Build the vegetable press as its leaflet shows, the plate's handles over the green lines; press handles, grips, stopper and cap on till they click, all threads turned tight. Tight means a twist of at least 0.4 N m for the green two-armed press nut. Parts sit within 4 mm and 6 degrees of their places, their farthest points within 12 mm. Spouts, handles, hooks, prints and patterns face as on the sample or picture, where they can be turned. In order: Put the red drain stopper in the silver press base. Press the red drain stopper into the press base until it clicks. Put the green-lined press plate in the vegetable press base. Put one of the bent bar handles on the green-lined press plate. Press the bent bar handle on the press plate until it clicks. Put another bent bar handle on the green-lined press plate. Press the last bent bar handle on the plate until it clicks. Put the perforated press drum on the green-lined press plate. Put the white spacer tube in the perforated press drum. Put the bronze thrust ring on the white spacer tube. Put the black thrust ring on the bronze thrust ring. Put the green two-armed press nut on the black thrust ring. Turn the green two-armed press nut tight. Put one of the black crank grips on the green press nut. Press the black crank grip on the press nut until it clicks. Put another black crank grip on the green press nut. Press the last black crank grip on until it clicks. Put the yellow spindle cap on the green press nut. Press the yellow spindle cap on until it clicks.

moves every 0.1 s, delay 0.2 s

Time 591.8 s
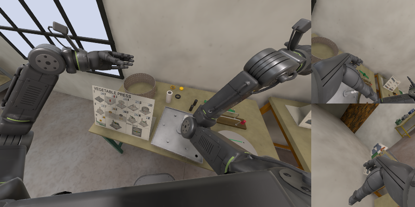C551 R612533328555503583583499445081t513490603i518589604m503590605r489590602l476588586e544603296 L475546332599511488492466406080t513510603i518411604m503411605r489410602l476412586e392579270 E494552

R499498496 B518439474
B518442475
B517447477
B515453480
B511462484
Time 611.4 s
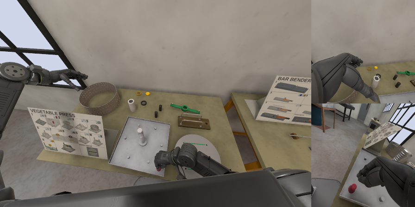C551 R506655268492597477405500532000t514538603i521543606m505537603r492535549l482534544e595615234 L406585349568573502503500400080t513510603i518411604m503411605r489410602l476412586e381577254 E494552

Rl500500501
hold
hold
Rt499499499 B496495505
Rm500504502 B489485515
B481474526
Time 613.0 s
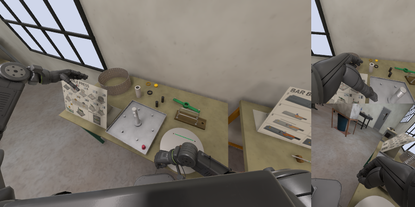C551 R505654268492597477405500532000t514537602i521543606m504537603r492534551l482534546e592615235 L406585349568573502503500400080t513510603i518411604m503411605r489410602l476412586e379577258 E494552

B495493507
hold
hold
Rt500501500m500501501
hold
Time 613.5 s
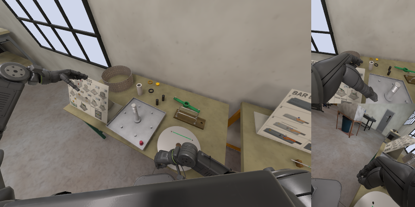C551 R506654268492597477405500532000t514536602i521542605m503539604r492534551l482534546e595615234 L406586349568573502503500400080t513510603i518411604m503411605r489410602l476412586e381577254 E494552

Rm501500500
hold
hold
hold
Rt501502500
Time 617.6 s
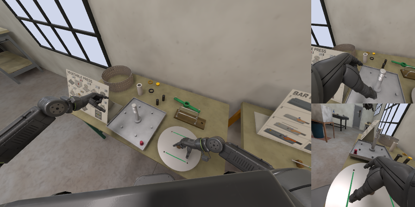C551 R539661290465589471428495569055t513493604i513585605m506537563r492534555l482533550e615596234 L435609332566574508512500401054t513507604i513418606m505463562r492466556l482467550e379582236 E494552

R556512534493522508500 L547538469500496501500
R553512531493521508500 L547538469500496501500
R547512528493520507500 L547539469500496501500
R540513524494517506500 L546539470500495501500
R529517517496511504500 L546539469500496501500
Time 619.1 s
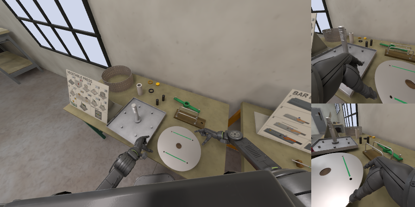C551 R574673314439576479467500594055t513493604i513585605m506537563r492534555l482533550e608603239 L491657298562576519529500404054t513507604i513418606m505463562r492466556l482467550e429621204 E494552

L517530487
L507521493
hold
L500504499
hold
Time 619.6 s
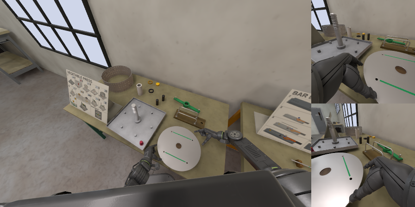C551 R574673314439576479467500594055t513493604i513585605m506537563r492534555l482533550e608604239 L504672290561576522533501406054t513507604i513418606m505463562r492466556l482467550e443621197 E494552

hold
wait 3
R497499499 L498499500
hold
hold
hold
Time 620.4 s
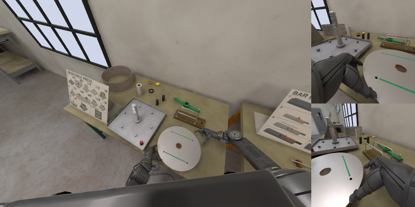C551 R574673314439576479467500594055t513493604i513585605m506537563r492534555l482533550e608604239 L504673289561576522533500406054t513507604i513418606m505463562r492466556l482467550e444621197 E494552

hold
R499507500 L499506499
R499515500 L499513500
R499521501 L499519500
R500522501 L499521500
R498520500 L499521500
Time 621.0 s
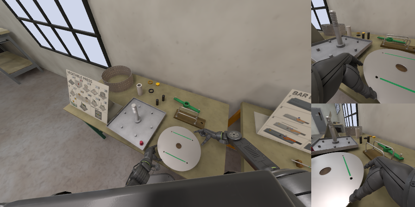C551 R574675314439576479467500594055t513493604i513585605m506537563r492534555l482533550e607605239 L504674290561576522533500406054t513507604i513418606m505463562r492466556l482467550e444621198 E494552

R496516499 L500520500
R492510498 L503514500
R490504496 L506508501
R490499496 L509503502
R491496496 L509500503
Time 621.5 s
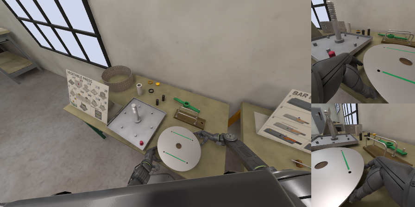C551 R573683314439576479467500594056t513493604i513585605m506537563r492534555l482533550e602609242 L504683290561576522533500406054t513507604i513418606m505463562r492466556l482467550e448622199 E494552

R492491497 L507497502
R493488497 L506493501
R494485498t506501501i504499501 L505489501t502499501i503496500
R495484497t508501501i505499501 L505486500
R495486498t510502501i506498501 L504483500t507499501i506497500
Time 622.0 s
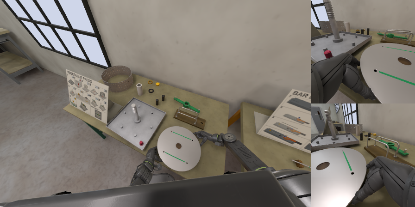C551 R571682313439576479467500595057t507492604i509586604m506537563r492534555l482533550e603608240 L506683291560577522534500406055t510508604i510417605m505463562r492466556l482467550e451622200 E494552

Rt512501501i507497502 L503483500t510500501
Rt513501501i508497502 L503486500t511501501i507499501
Rt513501501i508497502 Lt512501500i508501501
Rt513501501i508497502 Lt508496502i505504502r500500499l501500499
Rt514501501i508497502 Lt507490503i504511503m500500498r500500497l501500498
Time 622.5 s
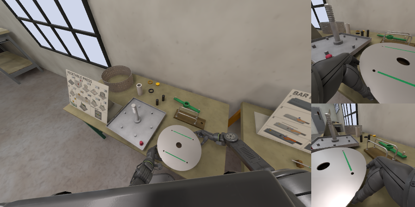C551 R571678313439576479468500595056t507493604i509586604m506537563r492534555l482533550e605606238 L507679290560577521534500406055t506506604i509412604m505463562r492466556l482467550e449622199 E494552

Rt514502501i508496502 Lt505489503i503512504m500500497
Rt514502501i508496502 Lt507493502i504509503l500500498
R494492497t515503501 L504490500t508498501i504504502m500500497r500500498l500500498
R494482497 L504480500t508500501i504504502r500500498l500500498
R494468497t515503501i507496502 L504467500i504503502l500499498e491500500
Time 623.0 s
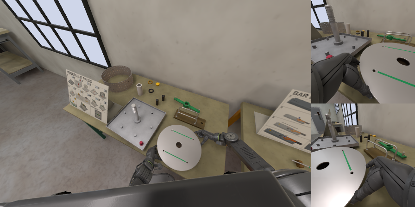C551 R571678313439576479468500595057t510492604i512587605m506537563r492534555l482533550e605606238 L506679290560577521534500406051t505503605i509415605m505463560r492466553l482467548e449622198 E494552

R494456497t515504501 L504454501t508500501i504503501r500499499l500499500
R489447500i506496502e527468495 L500446504i504502501m500500501r500499500l500500501
R482444504t509503501i503496501e527466501 L493442508r500500501e478503510
R471446511t502509502i500492502m500500499r500500499l501500499 L482444515501502499500t508499501m500500502e470505520
R460453517500500501500t501513503i500489502m500500497r500500497l501500498 L471451523501503499500i504501501r500500502l500500501
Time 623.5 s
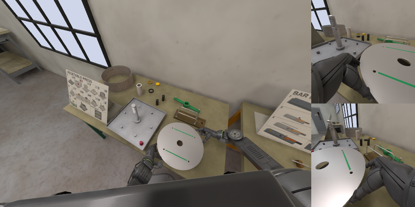C551 R571666313439577480468500595057t513492604i514586605m506537563r492534555l482533550e611599235 L506667291560577522534500406055t505507604i509415604m505463558r492466551l482466547e445621197 E494552

R452459523500501501500t502510503i501493502 L461458530501504499500
R448463526t505506502i504496501m500500497l500500498 L456463534m500500501
R446466527500501500500t506504502i503499501m500500497r500500498l500500498 L454465535501504500500l501500501
R446467527500501500500t507503502i504499501r500501498 L454466535i504501501
R446467527t507502501i504499501 L453466534500503500500m500500501
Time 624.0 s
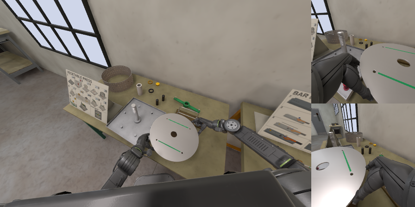C551 R558649321439577480469500595053t506494604i509582605m506537560r492533553l482533548e617591243 L493649300561577521532500405055t504506603i509414604m505463560r492466554l482467548e430622206 E494552

R446466528501501501500i504499501m500500501r500501500 L453466535500503499500
R445466528501501501500t507503502i504496502r500500501l500500501 L452466535t508500501e454480540
R445467528501501500500t507505502i504494502 L452466535501503500500
R445467528501501500500t507503502i504496502m500500499r499500500l500501500 L452467535501503500500
R445466528501501500500t507501501m500500499 L452467534501503500500
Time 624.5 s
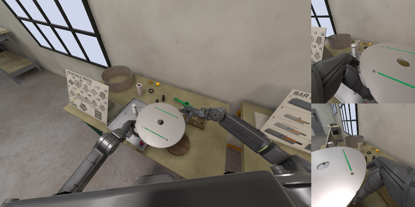C551 R538637333438576482472500596054t506494604i509585604m506537558r492534551l482533547e612597256 L473637314561577518530499405055t504506603i509414604m505463561r492466554l482467549e411618221 E494552

R446466528501501501500i504498501 L453466534501503499500
R446466528501501501500t508500501m500500501r500500501l500499501 L453466534
R446466528501501501500i504498501m500500502 L453466534501503500500
R446466528501501500500r500500502 L453466535501503500500
R448472526501501500500l501500501 L455471533
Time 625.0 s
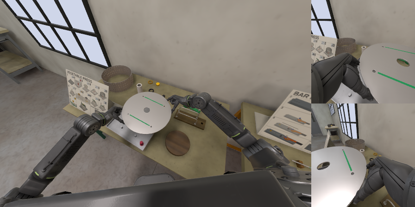C551 R520627344438576483474501597054t505495604i509586604m506537558r491534551l482534547e598604272 L454627327562577517527500404055t504506603i509413604m505463561r492466554l482467549e396606232 E494552

R453482523m500500501 L459481529
R463498517t508500501 L470498521501502500500
R477517509501500501500r500500501 L484517512
R488529502 L496529504
R495533498i504499501m500500501 L503533500
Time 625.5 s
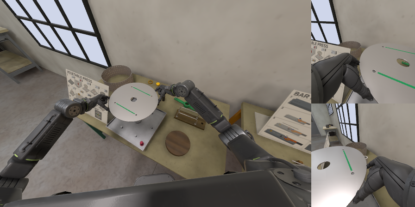C552 R500618356438577484477501597054t505495604i509586604m506537560r491534553l482533548e581605286 L435618340562577516525500403055t504506603i509413604m505463561r492466554l482467549e389597239 E494552

R498525497 L506526498
R498514496l500500501 L506514498
L505504498500501500500
hold
hold
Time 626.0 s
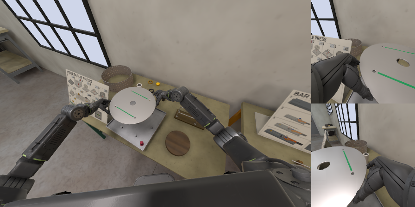C551 R497630358437576485477501597055t505494604i509586604m506537561r491534554l482533549e577608284 L431630342562577516524500403055t504506603i509413604m505463561r492466554l482467549e391600239 E494552

hold
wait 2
R498497498499498500500 L506498497498500499500
R498500498497497499500 L507501495496499499500
R498503498497497499500 L508505495496499499500
R498507498 L507508496
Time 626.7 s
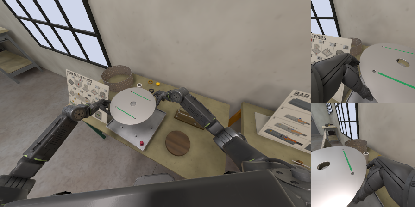C551 R497631358438577484477502597055t505494604i509586604m506537561r491534554l482533549e577608284 L431631342563576515525498403055t504506603i509413604m505463561r492466554l482467549e392600239 E494552

R498509497 L506511497
R498513497 L506514498
R497520496 L505520498
R497527497 L505527498
R497535497 L505535499
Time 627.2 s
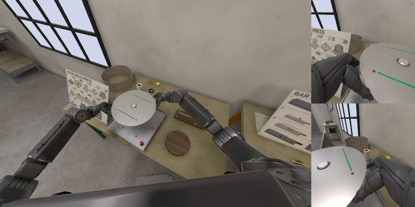C551 R497637358439577481475505597055t505494604i509586604m506537561r491534554l482533549e576608284 L432637341563577513526495404055t504506603i509413604m505463561r492466554l482467549e393602239 E494552

R497540497 L505540499
R497543497 L505543499
R497543497 L505544498
R497543497 L505544498
R497543497 L505543499
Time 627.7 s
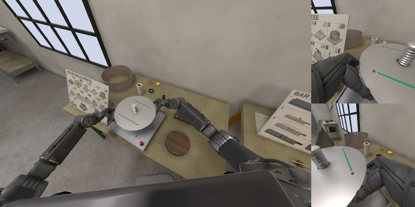C551 R497653358439577480475505597055t505494604i509587604m506537561r491534554l482533549e573611282 L432654341563576513526495404055t504506603i509413604m505463561r492466554l482467549e397606239 E494552

R497541497 L505541499
R497537498 L505537499
R497529497 L505529499
R496521497 L505521499
R497514497 L506515499
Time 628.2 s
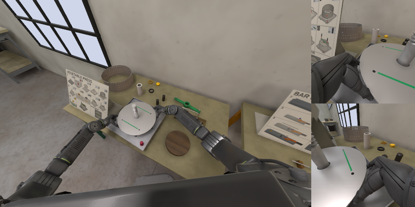C551 R497672358439577480475505597055t505494604i509587604m506537561r491534554l482533549e565613282 L432672341563576513526495404055t504506603i509413604m505463561r492466554l482467549e404611242 E494552

R496510498 L505511499
R497505498
R496500498 L505501500
hold
hold
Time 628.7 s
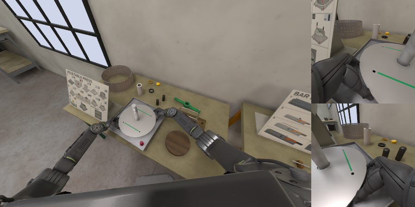C551 R497679358439577481475505597055t505494604i509586604m506537561r491534554l482533549e559613282 L432679341563576513526495404055t505506603i509413604m505463561r492466554l482467549e408614244 E494552

hold
R501496499 L501496499
R505496501 L497496498
R509496502 L493496497
R512494502 L491495497
R511490501 L492490497
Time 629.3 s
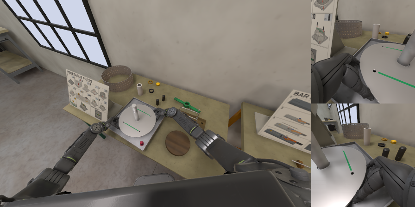C551 R498679358439577480475505597055t507494604i510586604m506537561r491534554l482533549e559613283 L431679341563576513526495404055t506506604i510414604m505463561r492466554l482467549e409614245 E494552

R508485500 L494485497
R504480499t501499500m500500501r500500501l500500501 L497480498t501500500i500499500m500500501r500500501l500500501
R502476499i500501500 L499476499
R501480499 L500480499
Lr500501501l500501501
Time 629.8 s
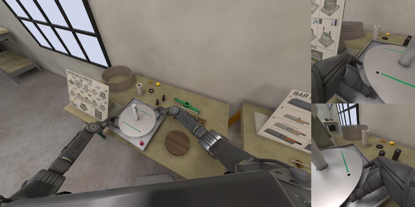C551 R501676360439577481475504597054t512494605i513585605m506537561r491534554l482533549e563613283 L428676341563576513525496403054t512506604i513415605m505463561r492466554l482467549e405612244 E494552

hold
hold
hold
R501483499 L502483499
R502468498 L503467498
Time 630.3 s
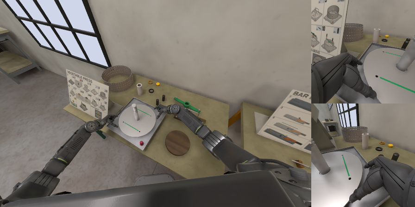C551 R501670360439577481475504597056t513493604i513586605m506537562r491534555l482533550e566613283 L428670341563576513525495403054t512507604i513415605m505463562r492467556l482468550e403610243 E494552

R502460498 L503458498
R502462497 L502461498
R501473498499500500500 L501473499
hold
hold
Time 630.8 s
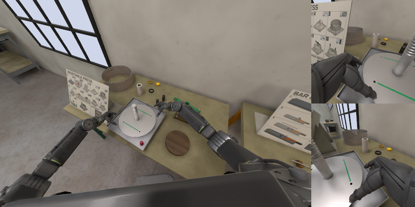C551 R501659360439577481475504597056t513493604i513586605m506537562r491534555l482533550e572612282 L428660341563577513526496403054t512507604i513415605m505463562r492467556l482468550e398607240 E494552

hold
hold
hold
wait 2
R502499499 L502498498
L503498498
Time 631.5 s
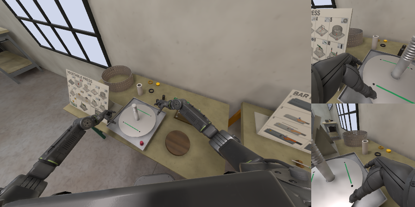C551 R501656360439577480475505597056t513493604i513586605m506537562r491534555l482533550e573611283 L428656341563576513525495403054t512507604i513415605m505463562r492467556l482468550e397606240 E494552

hold
hold
hold
hold
R501488499 L500487499
R501475498 L500474499
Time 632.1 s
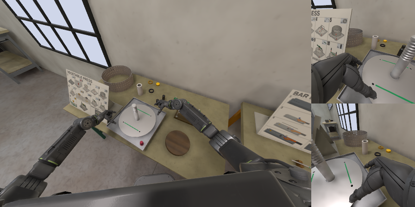C551 R502656360439577480475505597056t513493604i513586605m506537562r491534555l482533550e573611282 L429656340563576513525495403054t512507604i513415605m505463562r492467556l482468550e397606239 E494552

R501458498 L500458499
R501447498 L501446499
R501439499 L501439499
R501436499 L501435499
R500436499 L501435499
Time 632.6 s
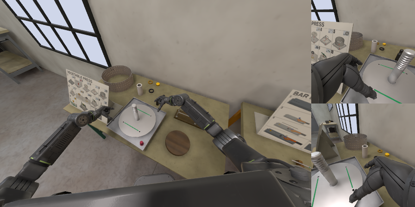C551 R502642360439577480475505597056t513493604i513586605m506537562r491534555l482533550e577609283 L429642341563576513525496403054t512507604i513415605m505463562r492467556l482468550e393603238 E494552

R500437499 L501437499
R501444499 L501445499
R501455498 L501455499
R501471498 L501471499
L501484499
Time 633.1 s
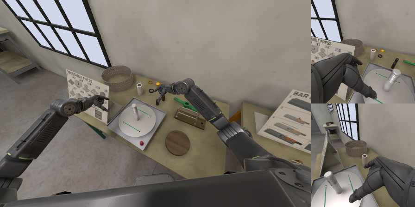C551 R502617360439577480475505597056t513493604i513586605m506537562r491534555l482533550e581603288 L429618341563577513526495403054t512507604i513415605m505463562r492467556l482468550e387594240 E494552

R501494499
hold
hold
hold
B500500498
B498499491
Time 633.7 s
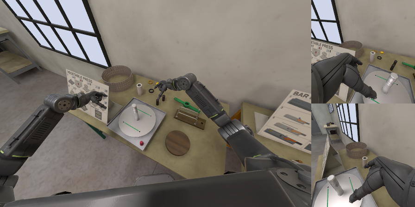C551 R502612360439577480475505597056t513493604i513586605m506537562r491534555l482533550e581601290 L429612341563576513525495403054t512507604i513415605m505463562r492467556l482468550e385592241 E494552

B496498481
B494497470
B492497461
B491496452
B489495445
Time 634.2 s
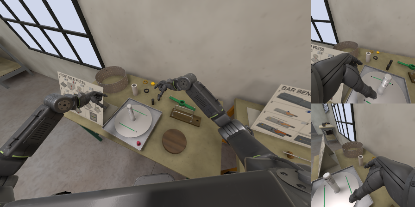C551 R502612359439577480475505597056t513493604i513586605m506537562r491534555l482533550e582601290 L429612340563576513525495403054t512507604i513415605m505463562r492467556l482468550e386592240 E494552

B488494438
B486494431
B485494426
B484494423
B484494421
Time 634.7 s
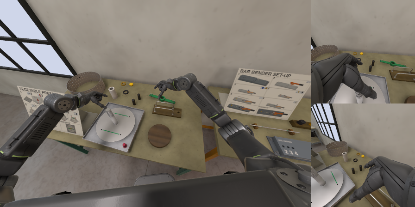C551 R502612359439577480475505597056t513493604i513586605m506537562r491534555l482533550e581601290 L429612340563576513525495403054t512507604i513415605m505463562r492467556l482468550e385592240 E494552

B484493420
B484493420
B485494422
B485494425
B486494430
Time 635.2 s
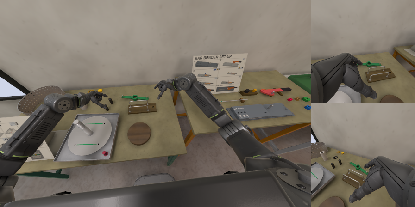C551 R502612359439577480475505597056t513493604i513586605m506537562r491534555l482533550e581601290 L429612341563576513525495403054t512507604i513415605m505463562r492467556l482468550e385592241 E494552

B487494435
B488495441
B490496449
B492497458
B494497467
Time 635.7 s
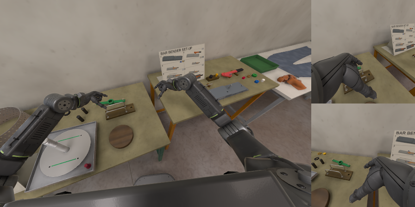C551 R502612359439577480475505597056t513493604i513586605m506537562r491534555l482533550e581601290 L429612341563576513525495403054t512507604i513415605m505463562r492467556l482468550e385592241 E494552

L499500499 B495497476
B497498486
hold
hold
hold
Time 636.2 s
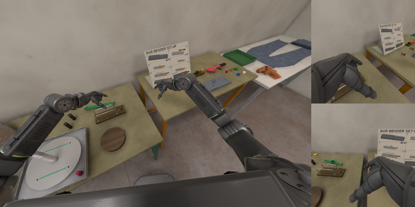C551 R502612360439577480475505597056t513493604i513586605m506537562r491534555l482533550e581601290 L429612341563576513525495403054t512507604i513415605m505463562r492467556l482468550e385592241 E494552

hold
hold
hold
E505500
E526500
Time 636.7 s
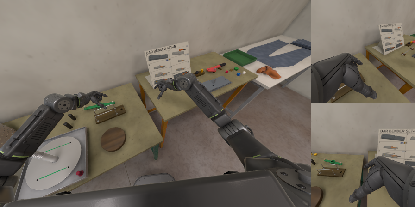C551 R502612359439577480475505597056t513493604i513586605m506537562r491534555l482533550e581601290 L429612340563576513525495403054t512507604i513415605m505463562r492467556l482468550e385592241 E494552

E557500
E583500
E592500
E578500
E549500
